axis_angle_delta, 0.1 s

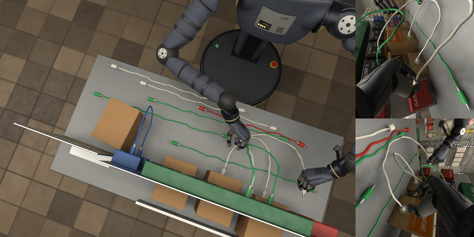R 579 37 120, 73 -1 -68, 1 100 0, 14, tips 16 26 124, 15 67 125, 7 43 74, -10 40 66, -21 39 60. L 648 362 116, 71 11 -69, -14 99 1, 4, tips 15 -33 123, 16 -59 124, 7 -45 63, -10 -43 56, -22 -42 51. Base. Camera 733 -135 1345, -15 -7 -99, -34 94 -2

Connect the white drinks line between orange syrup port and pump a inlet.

right position: 0.0 0.0 0.0; gripper: 1.4; index: 0.1 0.0 0.0; middle: 0.0 0.0 0.0; ring: 0.0 0.0 -0.1; little: -0.1 0.0 0.0
left position: -0.9 -2.0 5.1; rotation: -0.13 0.32 -0.94 2.8; gripper: 0.0; thumb: 0.4 -2.5 -1.0; index: 0.5 2.4 -1.1; middle: 0.0 0.1 0.1; ring: 0.0 0.0 0.0; little: 0.1 0.1 0.1
